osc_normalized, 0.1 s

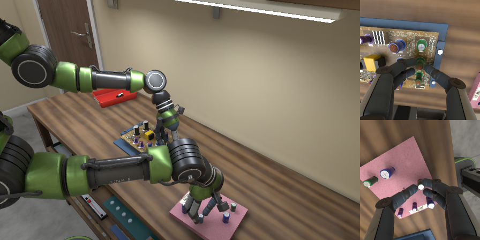R 382 -401 830, -5 1 -100, -96 27 5, 9, tips 0 -13 143, 12 12 145, -12 13 145. L 520 -125 841, 0 6 -100, -3 -100 -6, 17, tips 0 17 145, 12 -16 147, -12 -17 146. Base. Camera 38 -633 1415, 61 56 -56, 68 -73 1

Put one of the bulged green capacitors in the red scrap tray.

[-0.002, 0.002, -0.006, 0.000, 0.000, 0.000, 0.74, 0.000, 0.000, 0.000, 0.000, 0.000, 0.000, 0.000, 0.000, 0.000, 0.000, 0.000, 0.000, 0.000, 0.000, 0.000, 0.70, 0.000, 0.000, 0.000, 0.000, 0.000, 0.000, 0.000, 0.000, 0.000, 0.000, 0.000, 0.000]
